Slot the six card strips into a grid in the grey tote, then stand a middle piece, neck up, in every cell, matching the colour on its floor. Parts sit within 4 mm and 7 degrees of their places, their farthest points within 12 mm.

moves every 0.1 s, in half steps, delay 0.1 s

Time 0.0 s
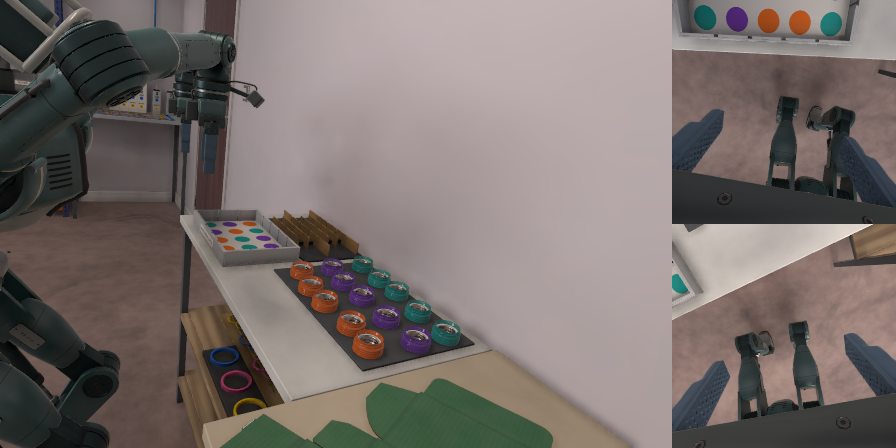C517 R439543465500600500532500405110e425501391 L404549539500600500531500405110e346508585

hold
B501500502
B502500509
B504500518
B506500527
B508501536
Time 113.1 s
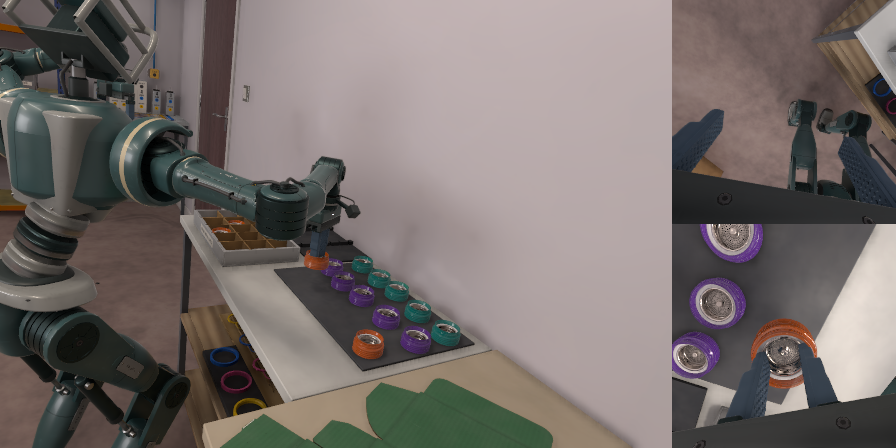C517 R498598505500600500458500409028e485549432 L332549596500600500590500455110e264518572

R447500596
R445500597
R445500597
R447500596e521470597
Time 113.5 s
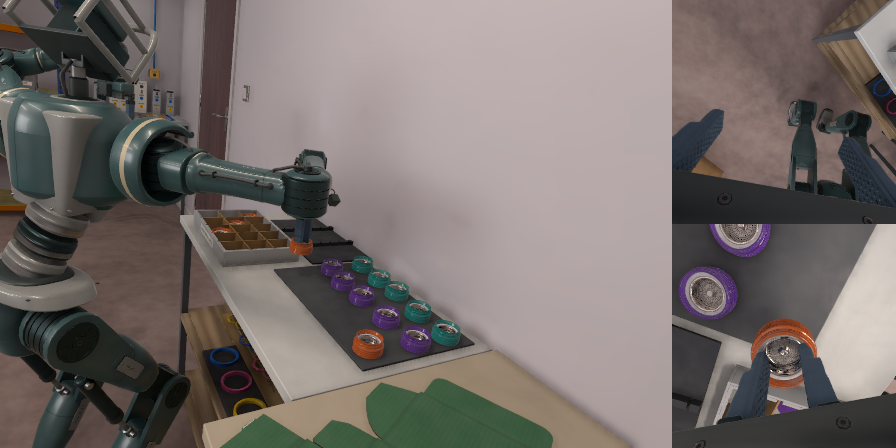C517 R487598526500600499458499409028e492544451 L332549596500600500589500455110e264518572

R449500595e515474599
R450500591e506476599
R456506575
R469508557
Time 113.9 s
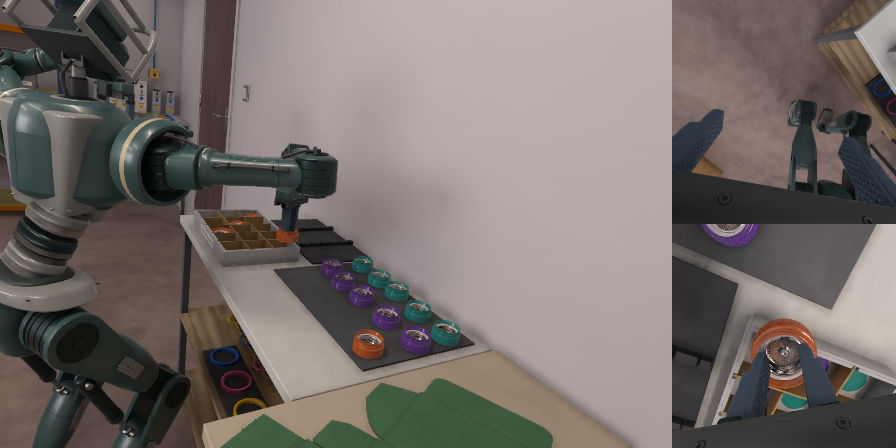C517 R476598544500600499457499409028e494539471 L332549596500600500590500455110e264519572

R481516534
R491522518
R496516508
hold
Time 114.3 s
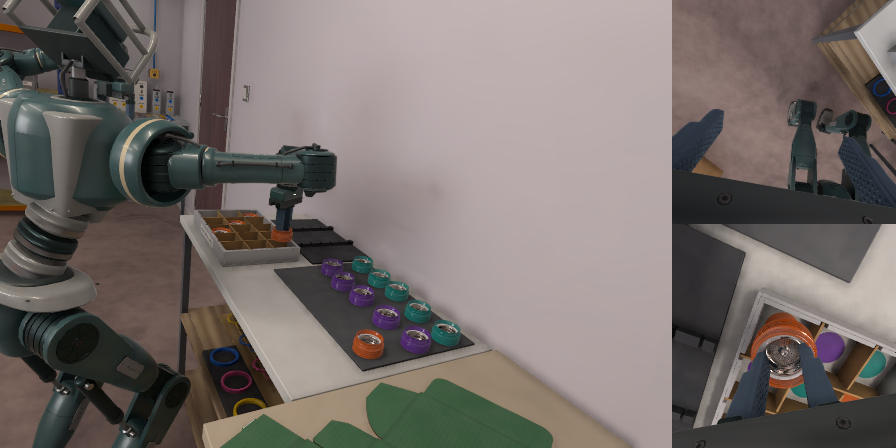C517 R473602549500600500458499409029e494539477 L332549596500600500589500455110e264519572

hold
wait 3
R502498499
hold
hold
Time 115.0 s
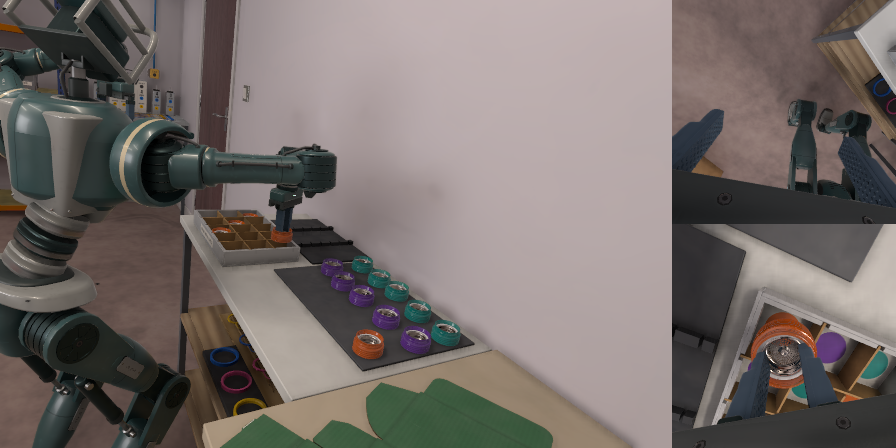C517 R474602549500600500458500409029e494539476 L332549596500600500589500455110e264519572

hold
R501512502
R500522503
R500530503
R500532503
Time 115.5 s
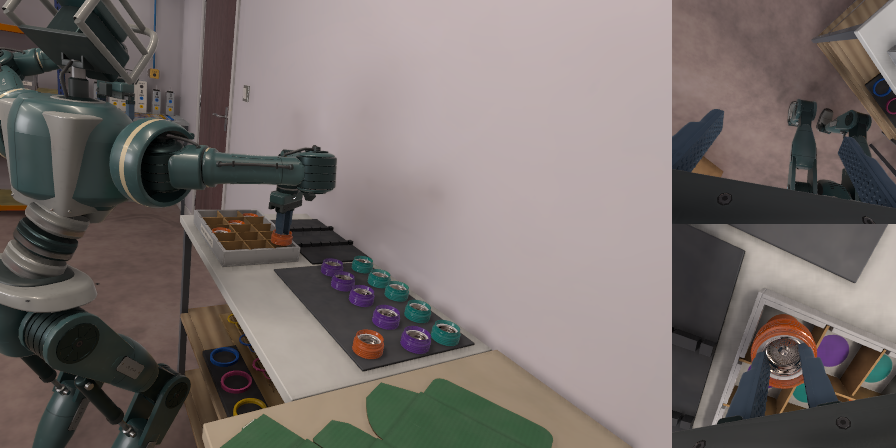C517 R474605549500600500458500409029e494541477 L332549596500600500590500455110e264519572

R500538500
R500542500
R500540497
R500530500
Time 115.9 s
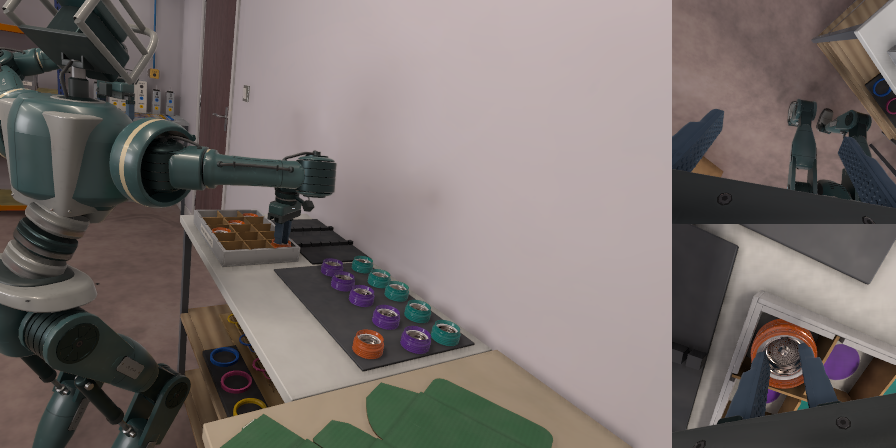C517 R474614549500600500458500409029e494543478 L332549596500600500589500455110e264519572

R500516500
hold
hold
R499506498500500500495
hold
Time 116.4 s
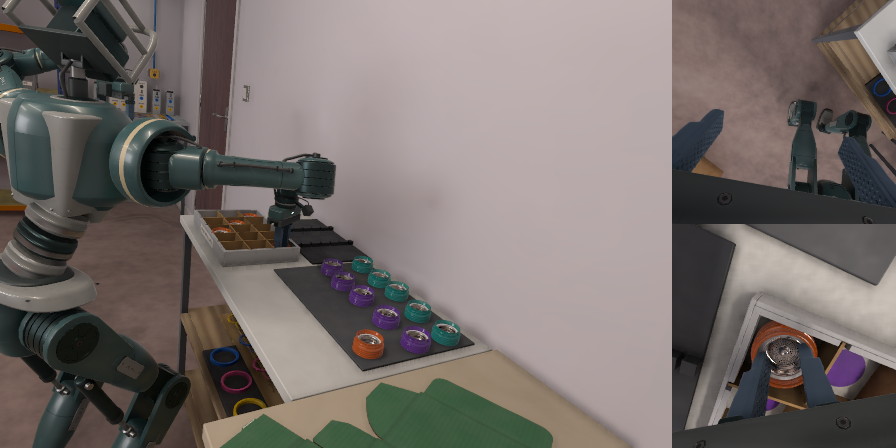C517 R474615550500600500458500409028e494544478 L332549596500600500589500455110e264519572

hold
hold
R500504497
R502492499
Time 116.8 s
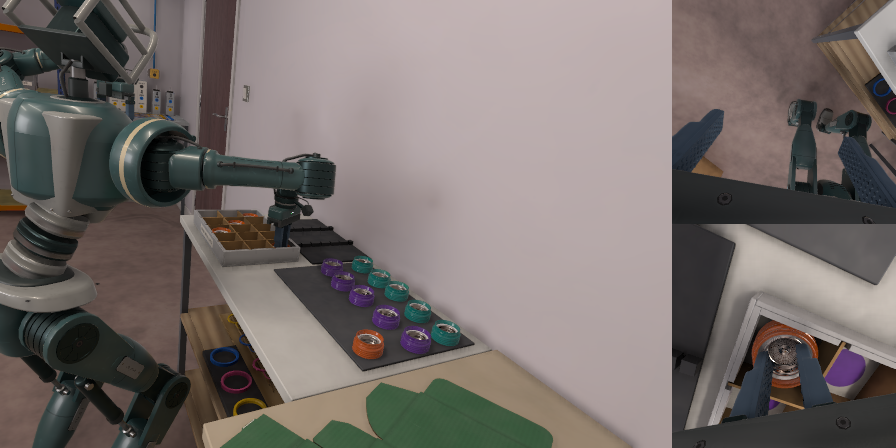C517 R474615550500600500458500409023e494544478 L332549596500600500589500455110e264519572

R502474499500500500492
R502452496
R506442485
R524450454
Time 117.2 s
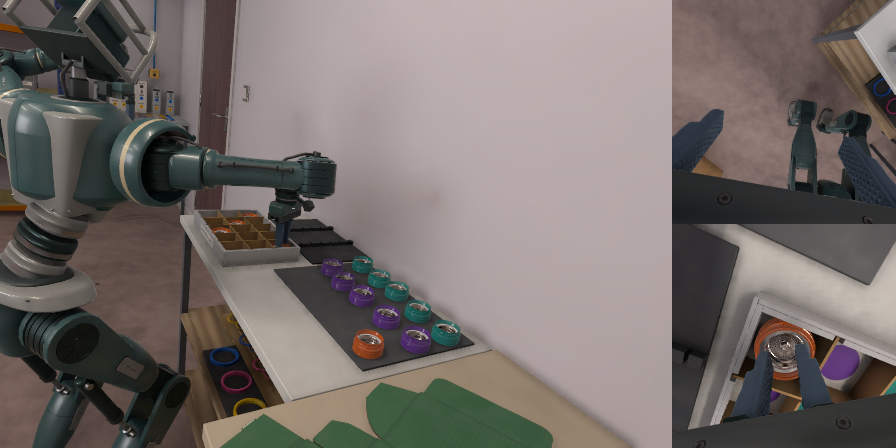C517 R474608549500600500458500409023e494542475 L332549596500600500590500455110e264519572

R543464420
R552482400
R554494396
R554498396
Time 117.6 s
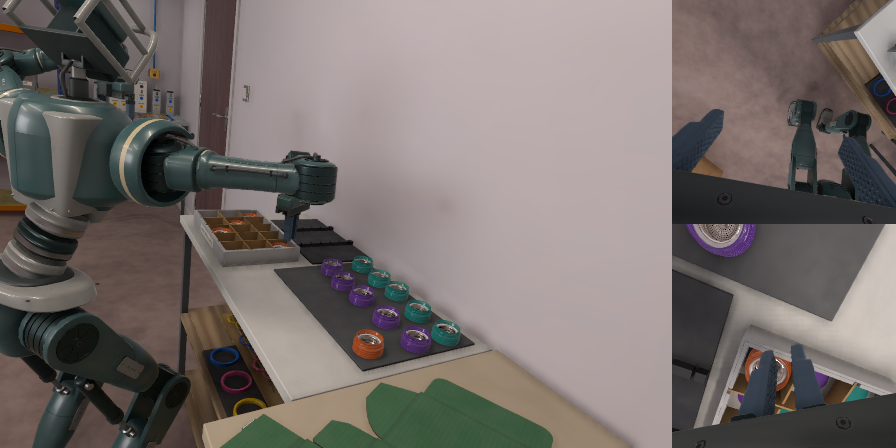C517 R483602532500600501458501409015e493544454 L332549596500600500589500455110e264519572

R555500394
R555500394
R554502396
R554502396
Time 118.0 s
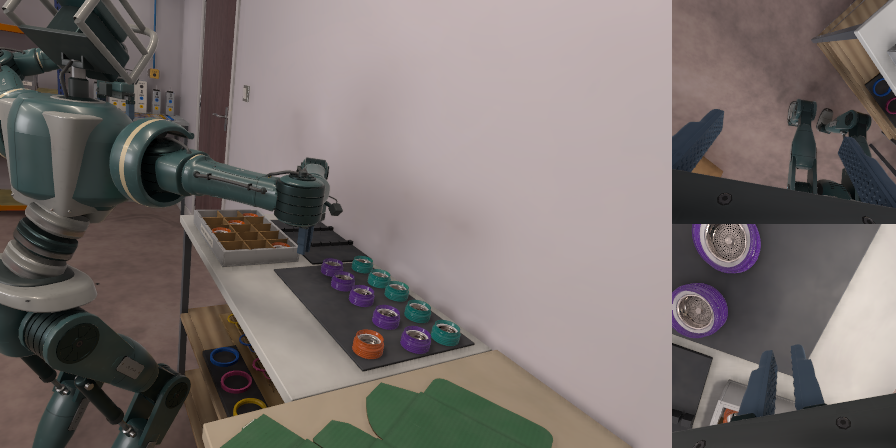C517 R494602510500600501458501409015e485549432 L332549596500600500589500455110e264519572

R554502396e449524423
R555500394e449526433
R554500396e453524446
R554500396497500500500e455518452
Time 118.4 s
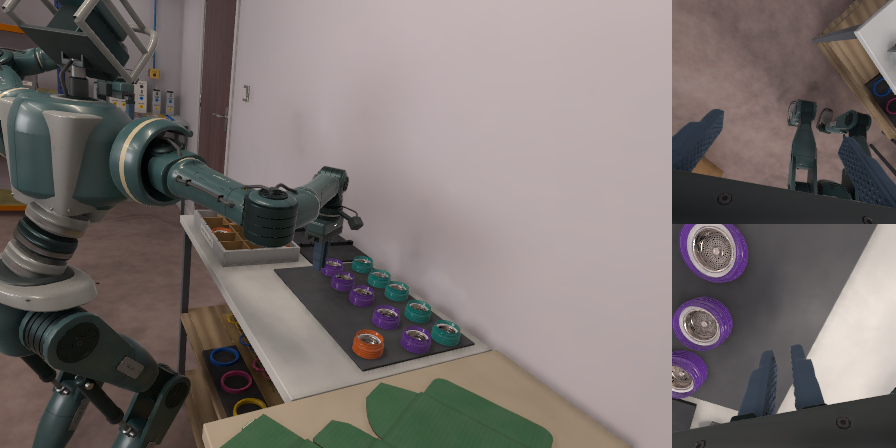C517 R506602488500600501458501409015e474554417 L332549596500600500589500455110e264518572

R554500396e458512459
R554502396e461512465
R554500396e466510471
R555500397e475504479
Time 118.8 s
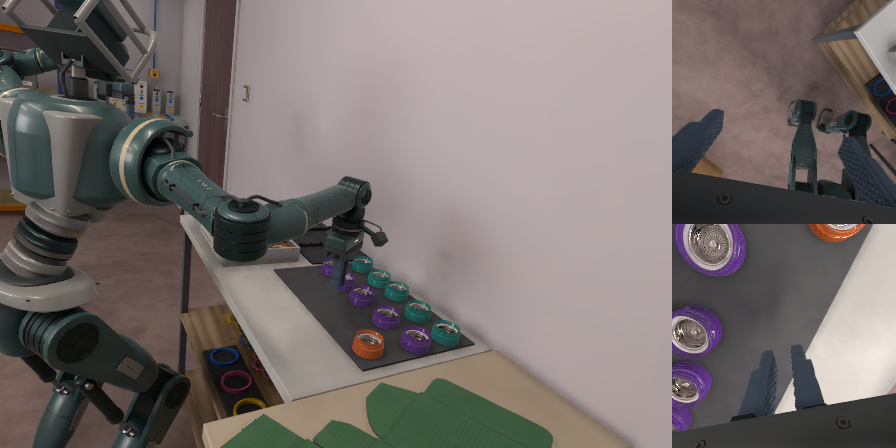C517 R517602466500600500458500409015e466556410 L332549596500600500589500455110e264518572

R552502400e483500486
R545504413e487502490
R536508431
R524516457
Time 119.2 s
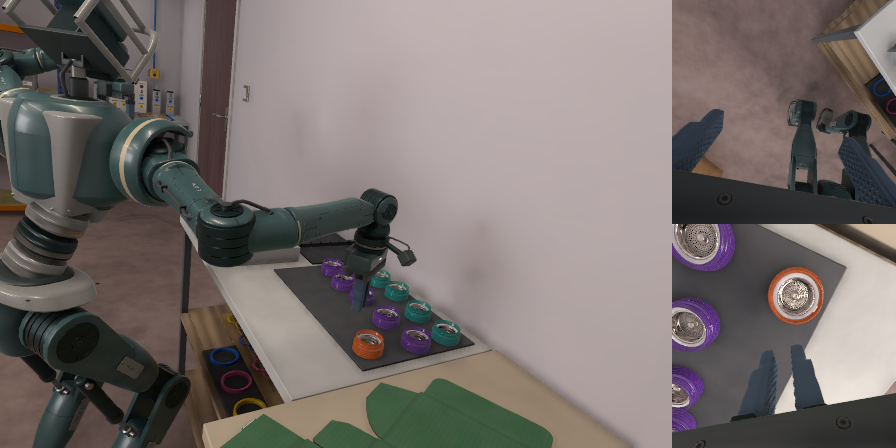C517 R527602447500600500458500409015e463556408 L332549596500600500589500455110e264518572

R515520474
R507514489
hold
hold
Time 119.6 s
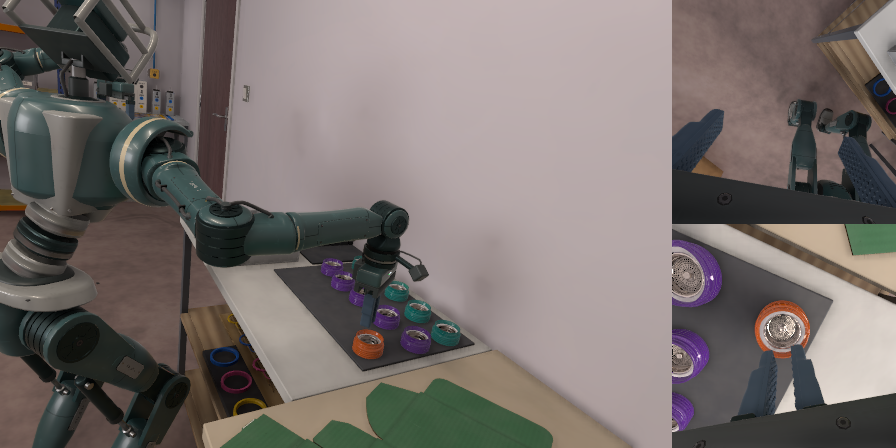C517 R530605442500600500458500409015e463556408 L332549596500600500589500455110e264518572

hold
R506516495
R512530493
R512534493
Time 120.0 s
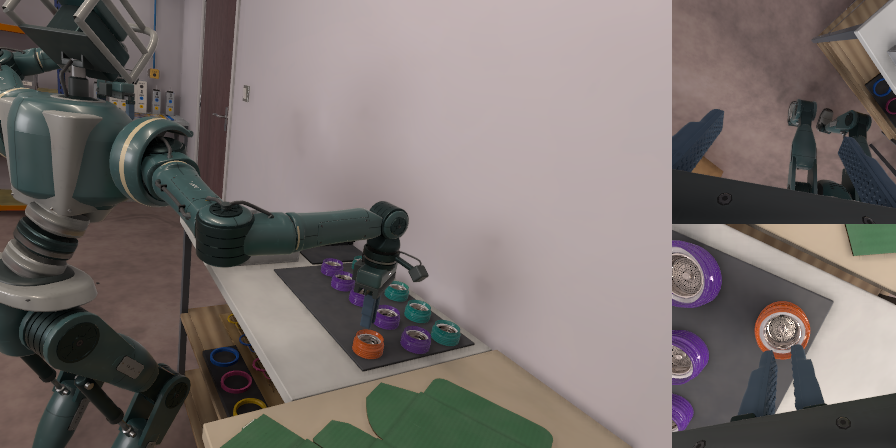C517 R531608441500600500458500409015e463556408 L332549596500600500589500455110e264518572

R507530496
R503526500
R501522502500500500518
R500514500e503510503
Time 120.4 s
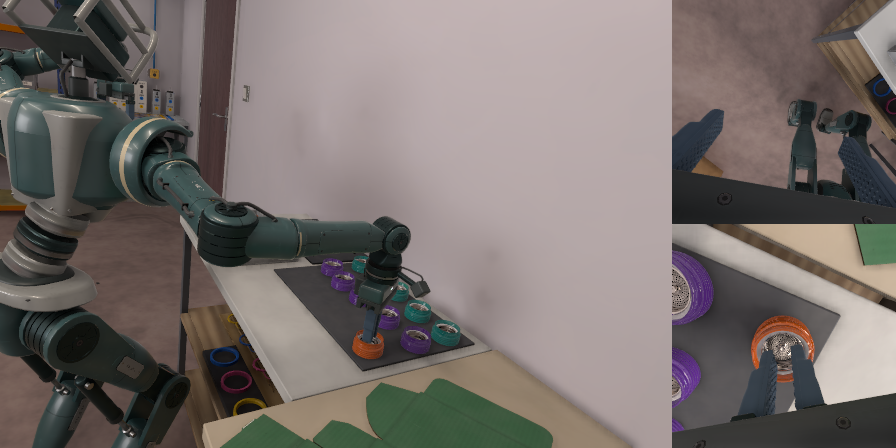C517 R532614441500600500458500409015e464556408 L332549596500600500589500455110e264518572

R500506500
hold
hold
hold
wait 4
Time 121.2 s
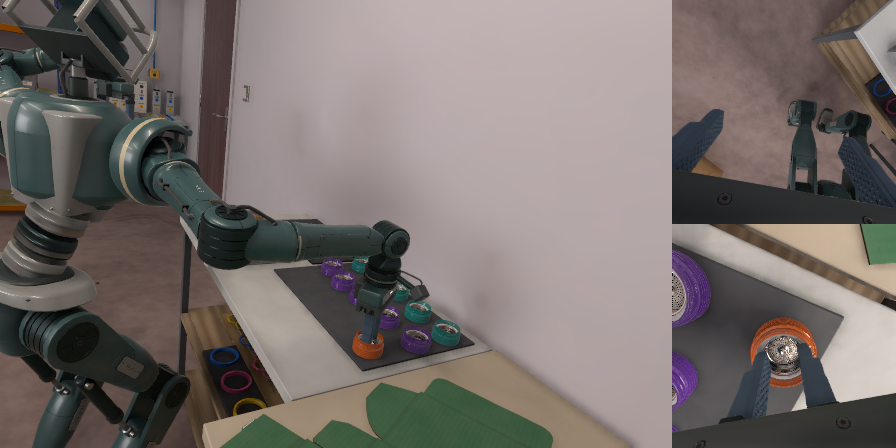C517 R532615441500600500458500409027e464558409 L332549596500600500589500455110e264518572

R500478500
R498450501
R489422515
R475416529e497494497
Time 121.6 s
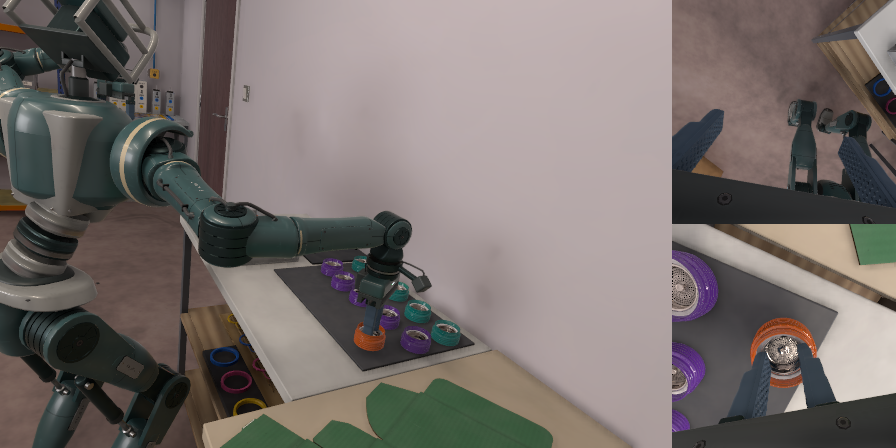C517 R532605442500600500458500409027e464556408 L332549596500600500590500455110e264518572

R452440552e491492492
R435472572e488484489
R424494584e490488490
R421500586e500498500
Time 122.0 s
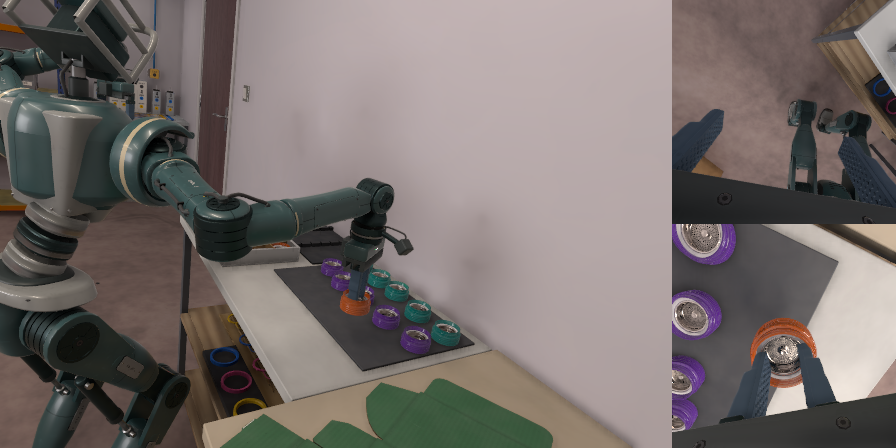C517 R519597455500600500458500409027e462553407 L332549596500600500589500455110e264518572

R422502585e508498506
R421502586e513500510
R422502588e522500518
R422500588e530496524
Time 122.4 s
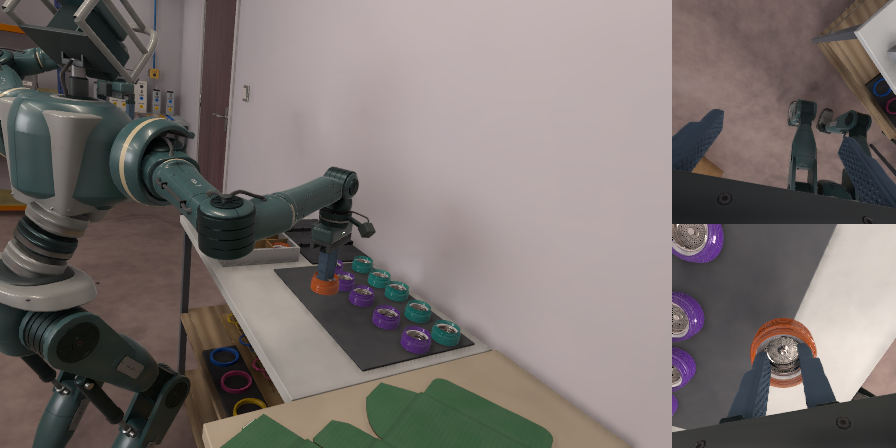C517 R503597473500600499458500409027e465553409 L332549596500600500589500455110e264518572

R422500588e537492529
R421500586e544490541
R421502586e550490547
R422500588e557486562
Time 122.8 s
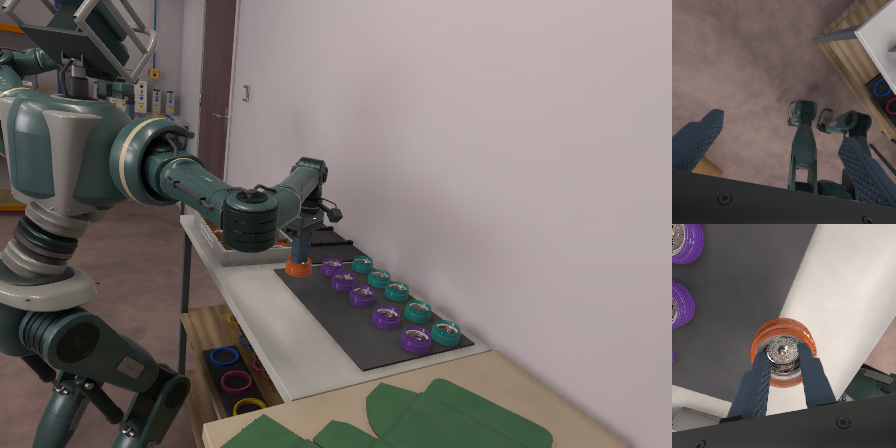C517 R486597491500600499458500409027e474551417 L332549596500600500589500455110e264518572

R424500587
R424500587
R422500585503500500500
R422500585
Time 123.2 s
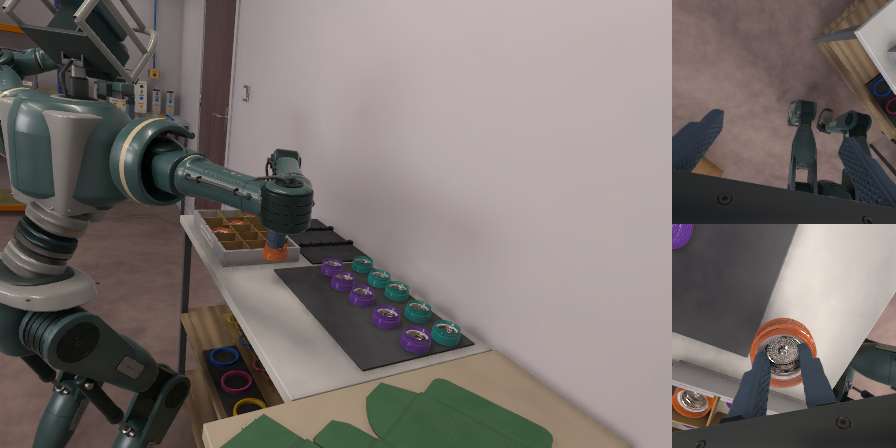C517 R470598509500600500458500409027e487547436 L332549596500600500590500455110e264518572

R422500585
R424500587
R424500587e520478637
R421500586e507478640
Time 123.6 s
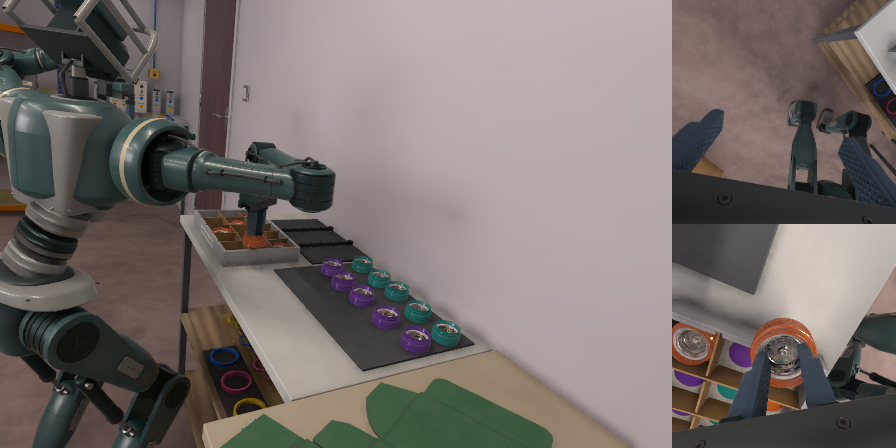C517 R454598527500600500458500409027e494543463 L332549596500600500589500455110e264518572

R424498584e495478632
R426500580
R438504569
R452510552
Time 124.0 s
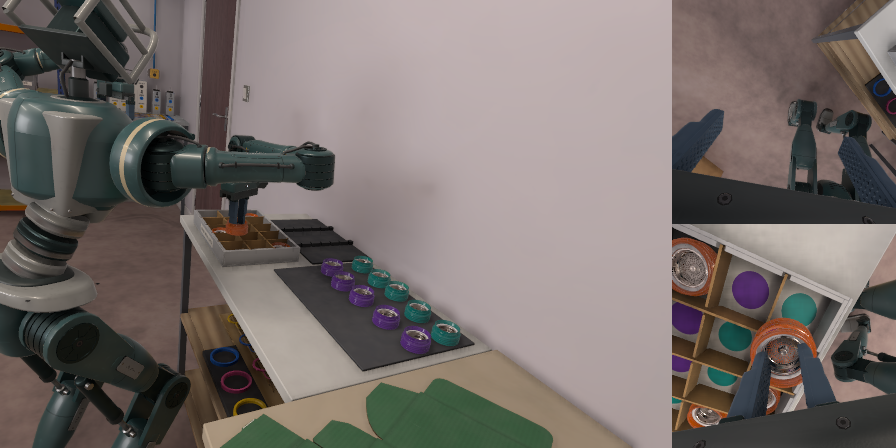C517 R439598543500600499458500409027e491539489 L332549596500600500590500455110e264518572

R471518534
R484522518
R494516505
hold
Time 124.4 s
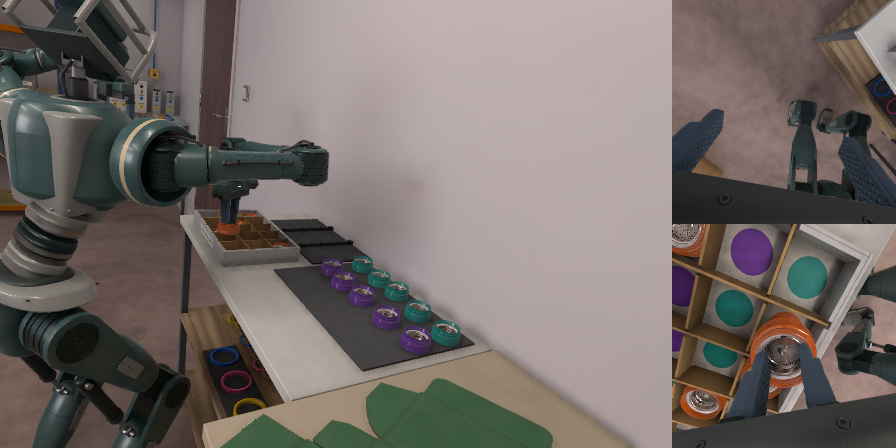C517 R434602548500600500458500409027e489541496 L332549596500600500589500455110e264518572

hold
hold
hold
R500510500
R497522500
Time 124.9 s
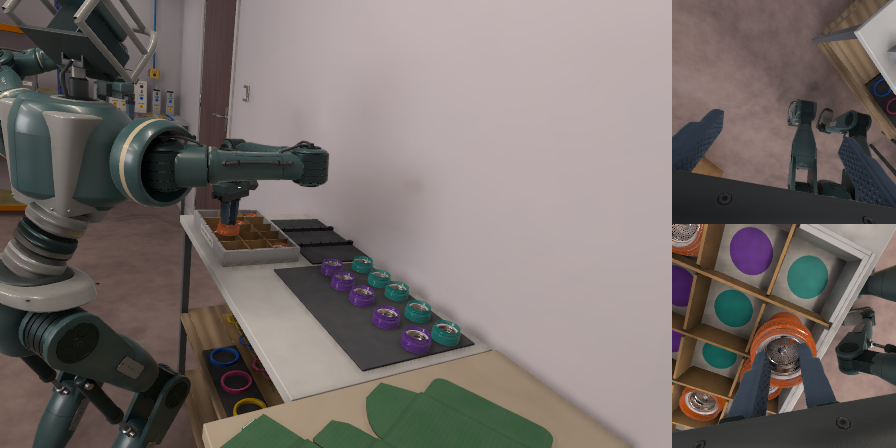C517 R434602548500600500458500409027e489541496 L332549596500600500589500455110e264518572

R497530500
R500532500
R502536499
R500542500
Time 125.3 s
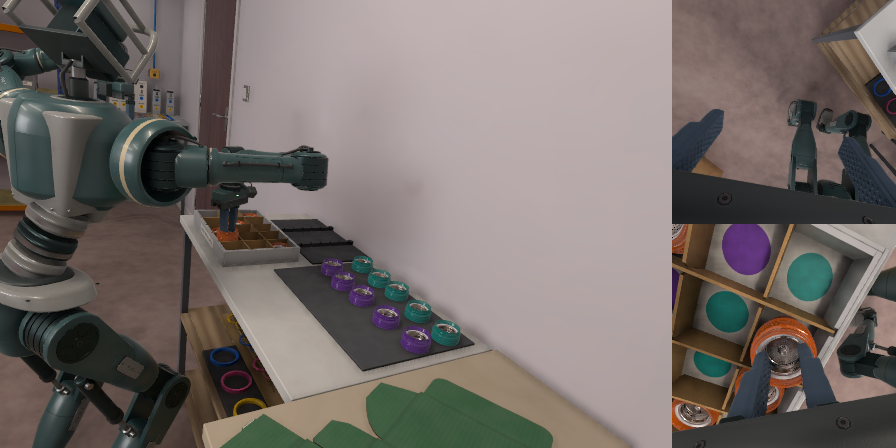C517 R434609548500600500458500409027e489545496 L332549596500600500590500455110e264518572

R500538500
R500530500
R500516500
hold
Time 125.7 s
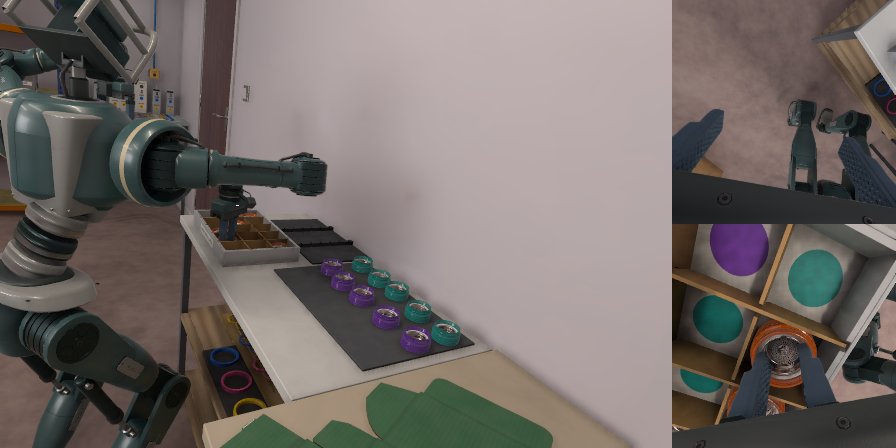C517 R434615548500600500458500409027e489547497 L332549596500600500589500455110e264518572

hold
hold
R499506498500500500495
hold
hold
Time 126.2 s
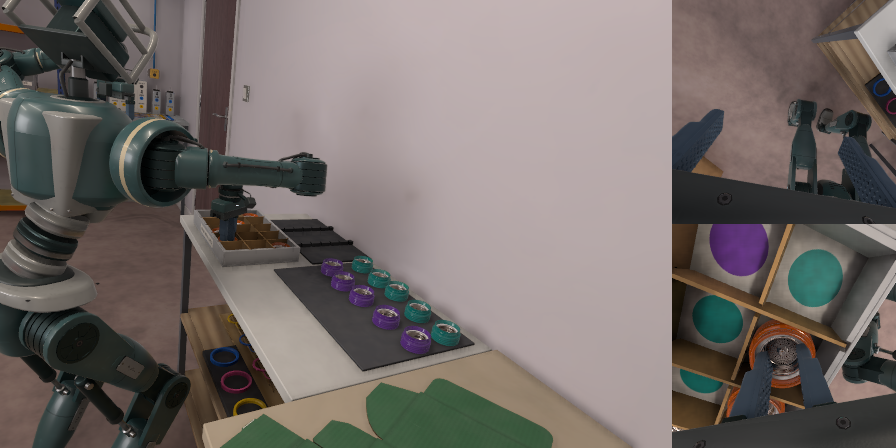C517 R434615548500600500458500409022e489547497 L332549596500600500589500455110e264518572

hold
R502502499
R502488499e500488500
R502472499500500500493e499478498
R502452499
R513446497
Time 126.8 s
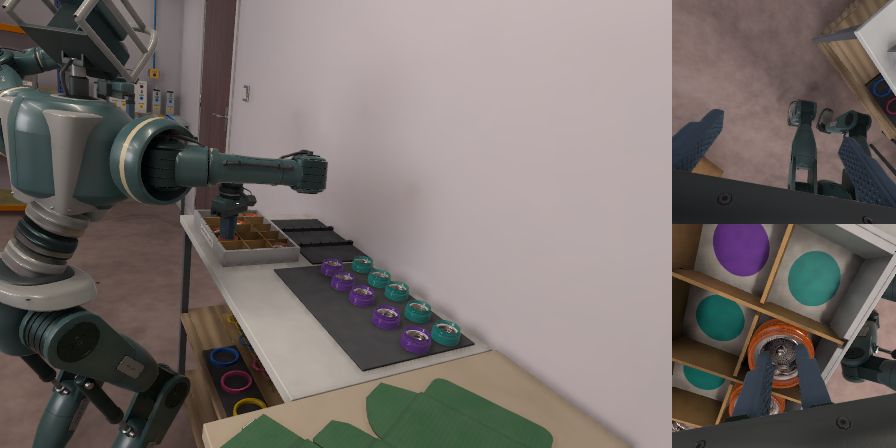C517 R434611547500600500458500409016e489544496 L332549596500600500590500455110e264518572

R549452490
R585466484
R604480479
R607490479
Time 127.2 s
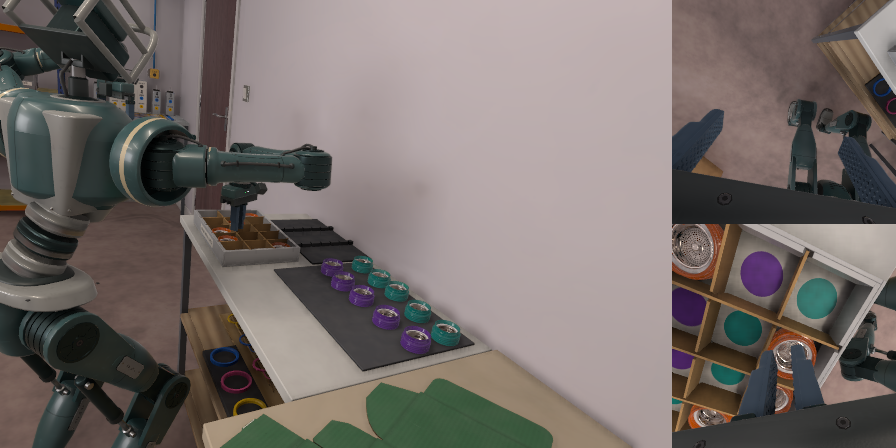C517 R446602545500600500458500409015e493542483 L332549596500600500589500455110e264518572

R609498478
R609502478
R609502478
R609500478
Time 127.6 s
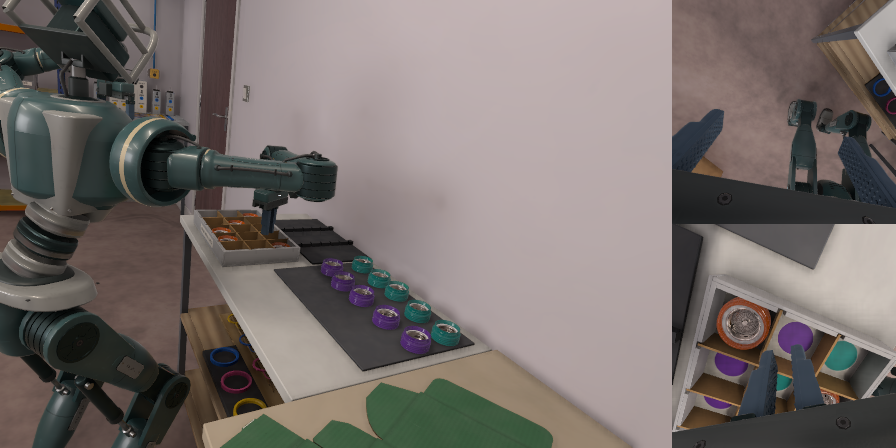C517 R469602541499600500458500409015e494544468 L332549596500600500589500455110e264518572

R607500479e497498459
R607502479
R606500480
R601502478499500498500
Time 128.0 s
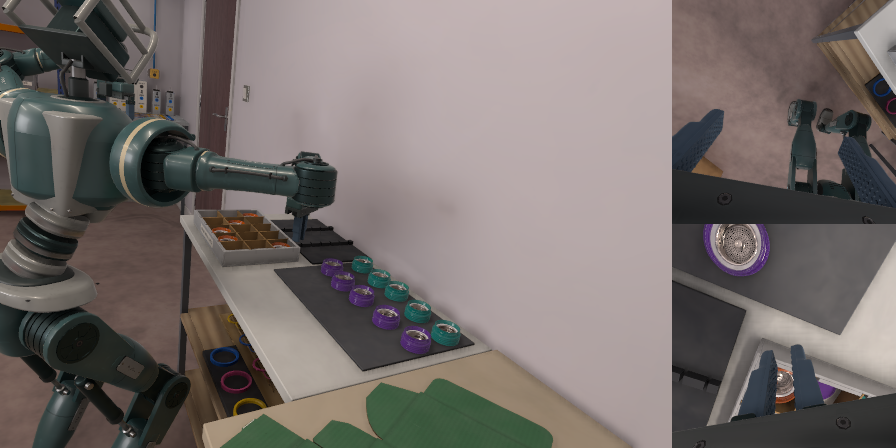C517 R492602536499600500458500409015e494544460 L332549596500600500590500455110e264518572

R587506483
R567510486
R542516491
R522518495
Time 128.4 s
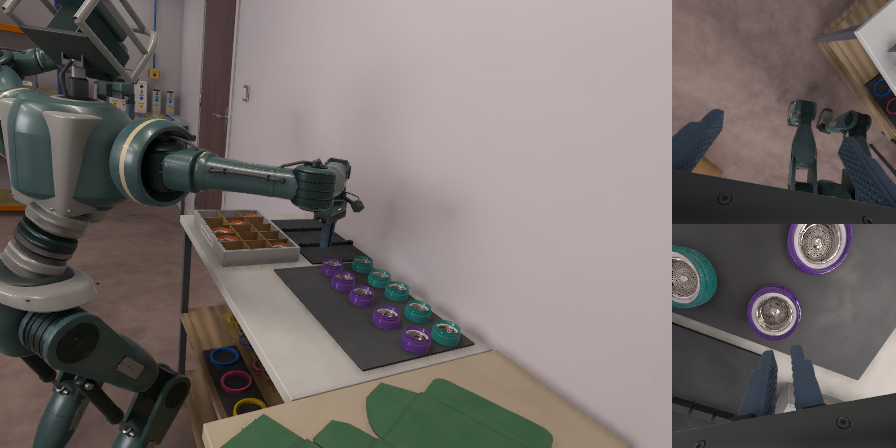C517 R508603533499600500458500409015e494545459 L332549596500600500589500455110e264518572

R509512498
R503504500
hold
hold
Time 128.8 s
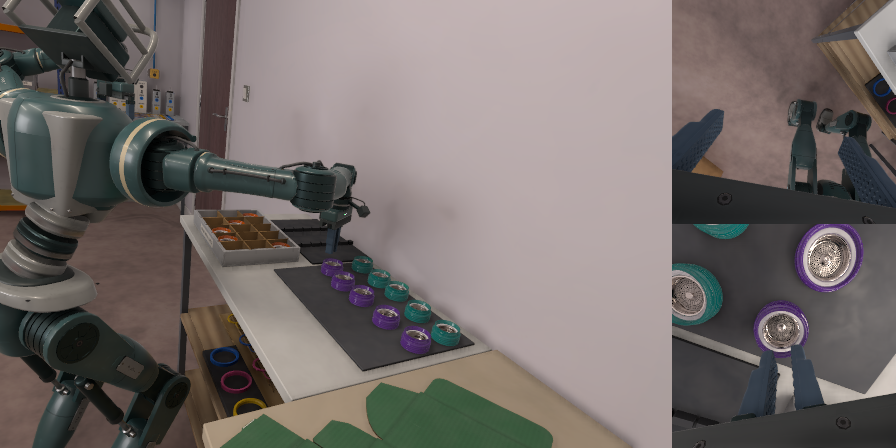C517 R510605533500600500458500409015e494545459 L332549596500600500589500455110e264518572

hold
R500502500
R506516498
R513530494
R513534494
R507530496
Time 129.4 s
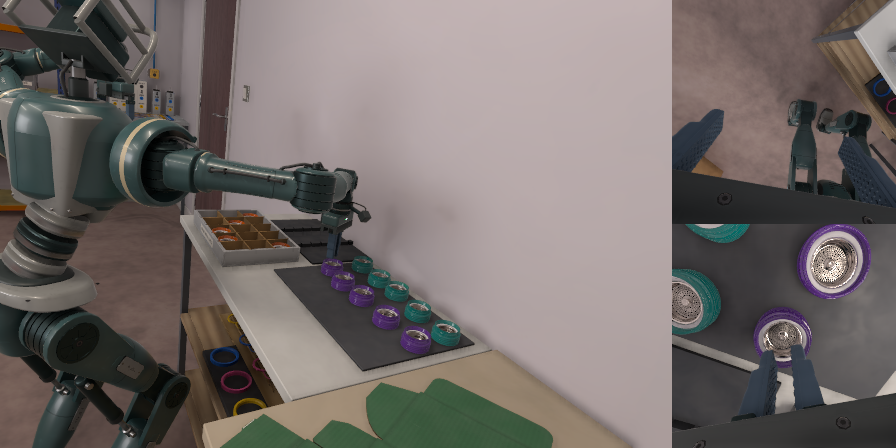C517 R512610532500600500458500409015e494546459 L332549596500600500589500455110e264518572

R503526500
R502522499500500500518
R502514499
R500506500
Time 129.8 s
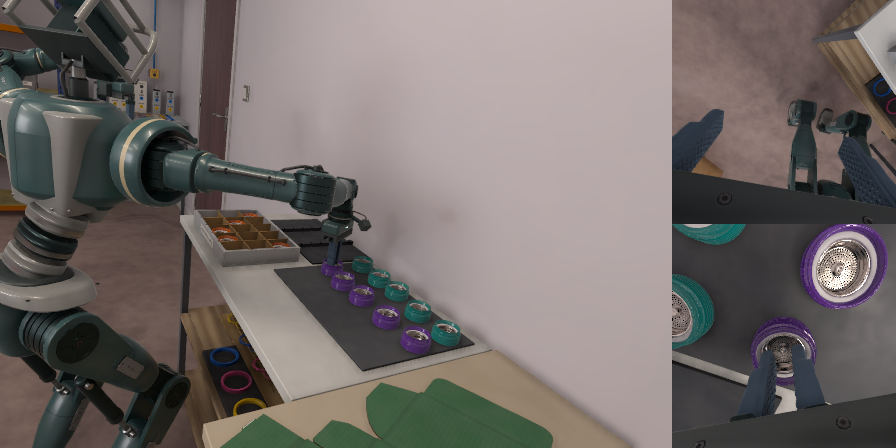C517 R513615532500600500458500409025e494547460 L332549596500600500589500455110e264518572

hold
hold
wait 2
R500474500
R497446503
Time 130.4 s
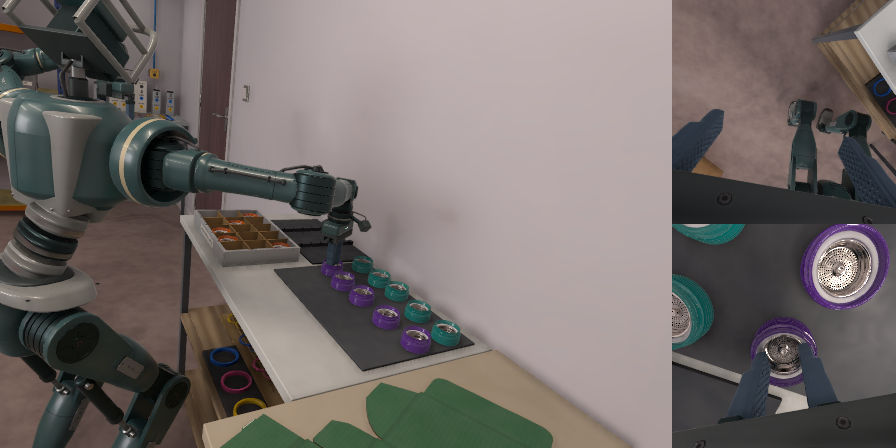C517 R513613532500600500458500409028e494547459 L332549596500600500589500455110e264518572

R483420514e498478501
R465416527e500474513
R440442550
R421478565
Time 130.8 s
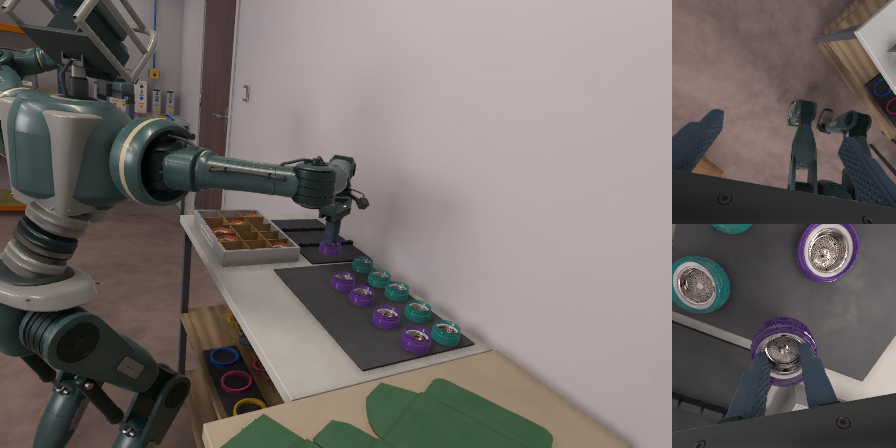C517 R506598537500600500458500409028e494543462 L332549596500600500590500455110e264518572

R411496574500500500500
R406500575
R406500575
R406500575
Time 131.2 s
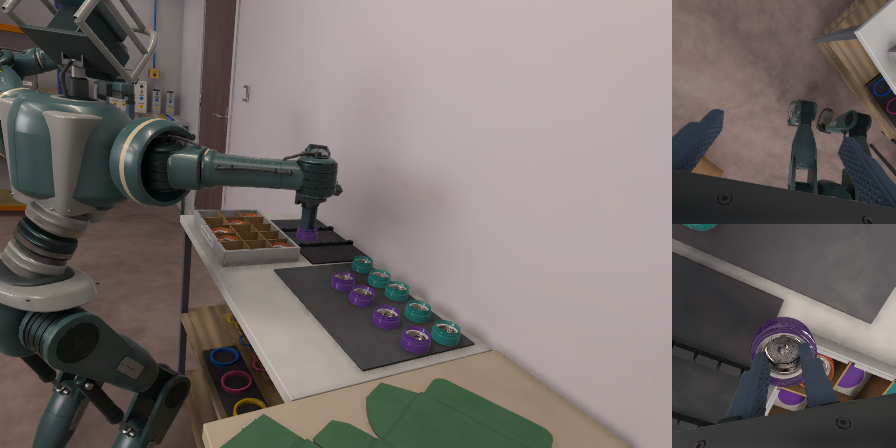C517 R487597553500600500458500409028e494542477 L332549596500600500590500455110e264518572

R408500574e483488587
R408500574e478486586
R408500574
R408500574
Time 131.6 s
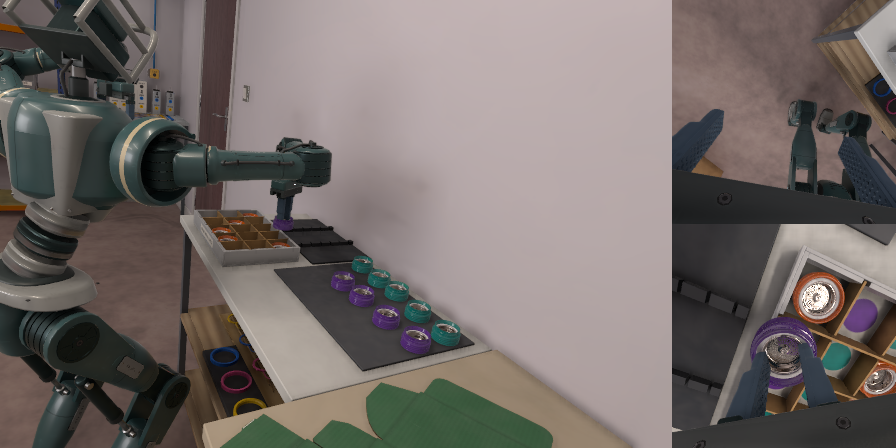C517 R467598568500600500458500409028e489540496 L332549596500600500590500455110e264518572

R408500574
R408500574
R408500574
R408500574
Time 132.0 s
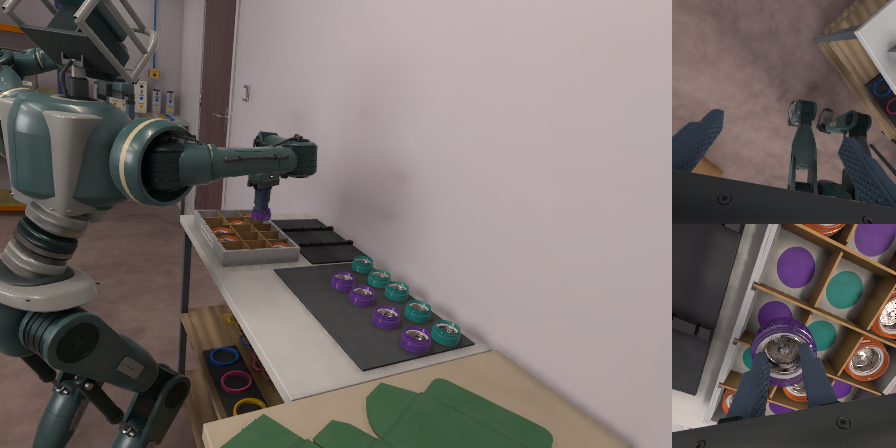C517 R448598584500600499458500409028e479540515 L332549596500600500590500455110e264518572

R409500572
R412500570
R426504558
R442510546
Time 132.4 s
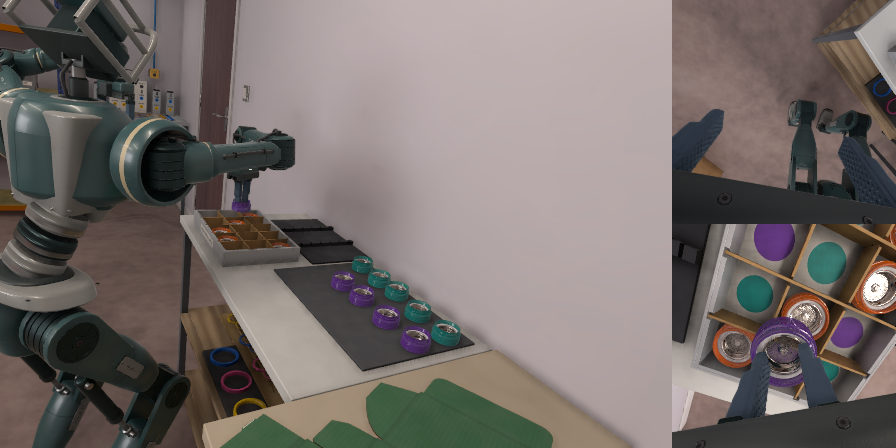C517 R429598598500600499458499409028e464541531 L332549596500600500590500455110e264518572

R465518529
R481522518
R495516507
R498506501
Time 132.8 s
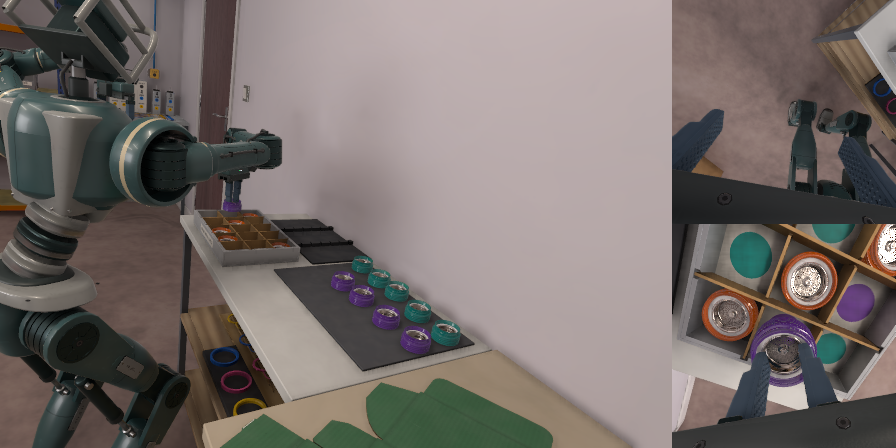C517 R424602602500600500458500409028e458543535 L332549596500600500589500455110e264518572

hold
hold
R500510503
R497520505
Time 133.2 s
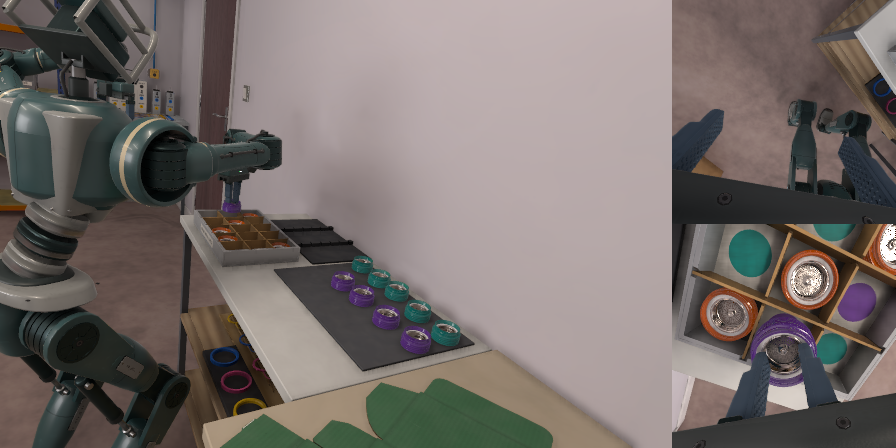C517 R424602602500600500458500409028e458543535 L332549596500600500589500455110e264518572

R495530504
R498532501
R499538498
R500542500
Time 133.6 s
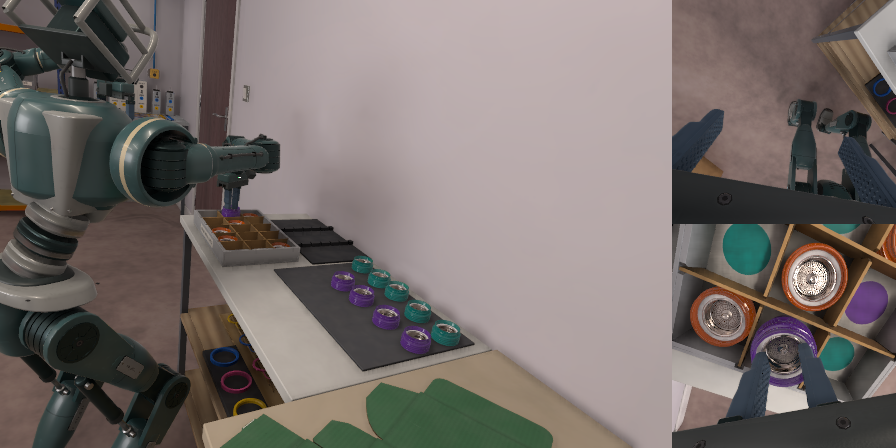C517 R424609603500600500458500409028e457547535 L332549596500600500590500455110e264518572

R500538500
R500530500
R500516500
hold
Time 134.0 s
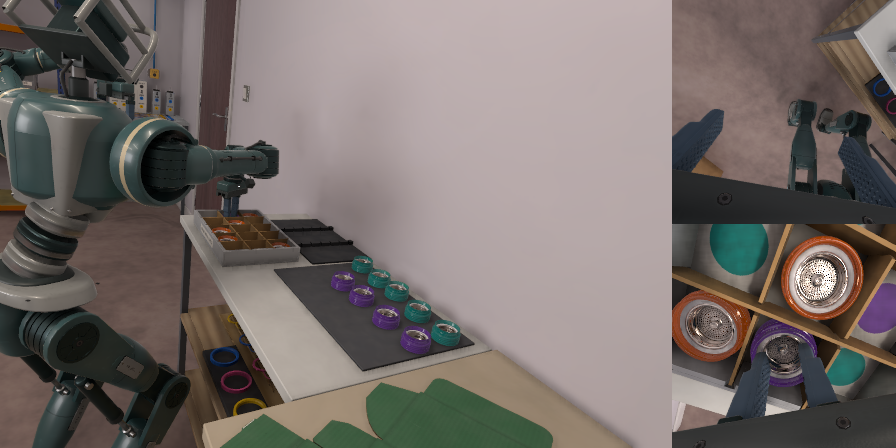C517 R424615603500600500458500409027e457550536 L332549596500600500589500455110e264518572

hold
R499506498500500500495
hold
hold
hold
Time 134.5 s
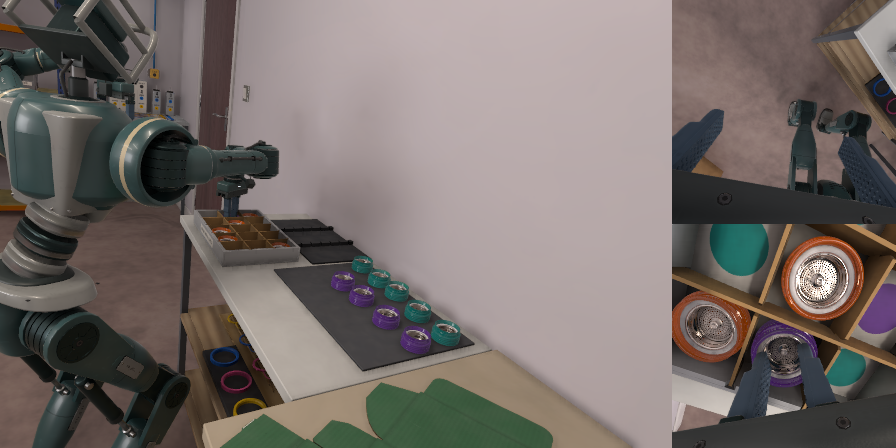C517 R424615603500600500458500409024e457550536 L332549596500600500589500455110e264518572

hold
hold
hold
hold
R500500500
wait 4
R500488500
R500472500500500500493
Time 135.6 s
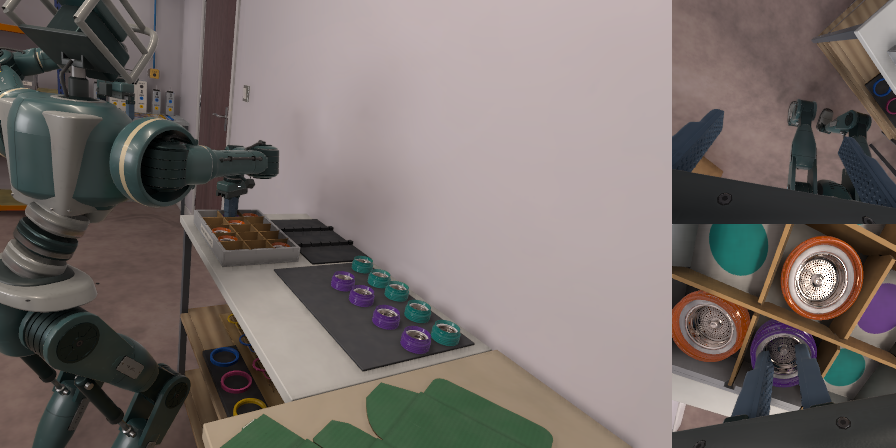C517 R424615603500600500458500409022e457549536 L332549596500600500590500455110e264518572

R503452497
R512444490
R537450467
R564464439
